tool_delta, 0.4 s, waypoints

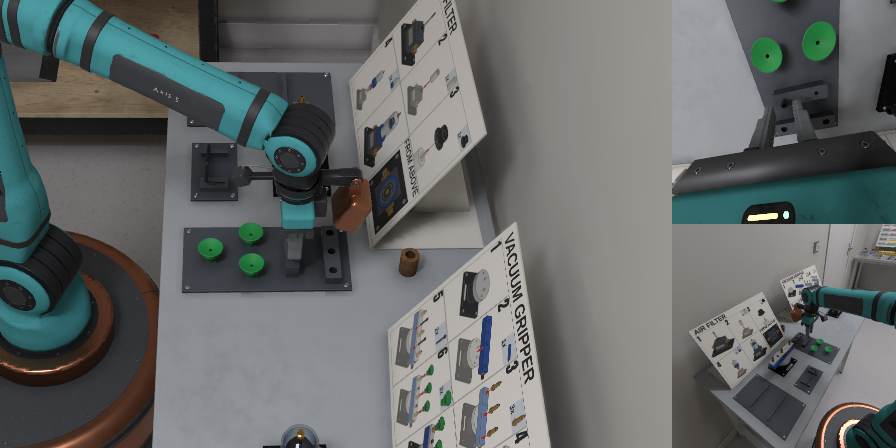R 23 1301 1135, 0 100 0, -7 0 100, 25. Camera 1370, 5 74 67, 100 -7 0

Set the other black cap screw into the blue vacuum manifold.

R500501513500500501500
